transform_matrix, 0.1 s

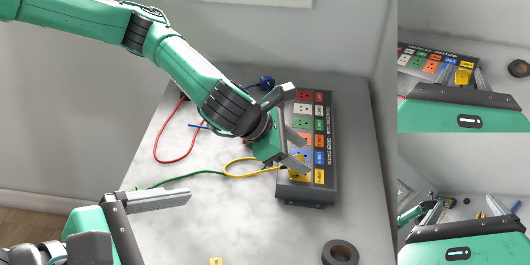R 586 -285 1136, 77 56 -30, 47 -82 -32, 110. L 742 160 896, 72 20 -66, 7 -97 -22, 56. Camera 619 -589 1514, -8 79 -61, 99 10 -1
right matrix: 0.428 0.474 0.770 0.586 -0.102 -0.821 0.562 -0.285 0.898 -0.318 -0.303 1.136; gripper: 0.110
left matrix: 0.687 0.066 0.724 0.742 -0.119 -0.972 0.202 0.160 0.717 -0.225 -0.660 0.896; gripper: 0.056

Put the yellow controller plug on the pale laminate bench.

right matrix: 0.427 0.474 0.770 0.586 -0.101 -0.821 0.562 -0.285 0.899 -0.318 -0.303 1.135
left matrix: 0.699 0.115 0.706 0.742 -0.132 -0.949 0.285 0.159 0.703 -0.293 -0.649 0.897
